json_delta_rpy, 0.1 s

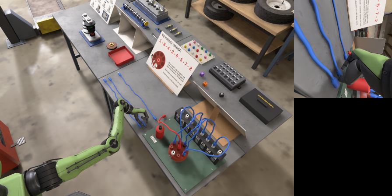R 279 -740 839, -71 -10 -70, 14 -99 0, 11, tips 14 28 124, 15 65 125, 7 44 74, -10 40 66. Base. Camera -364 -438 2113, 52 -26 -81, -44 -90 0

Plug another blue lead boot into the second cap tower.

{"arm": {"position": {"x": 0.6, "y": -0.9, "z": -1.3}, "rotation": {"roll": 0.1, "pitch": -0.2, "yaw": -0.2}, "grip": 0.13}}
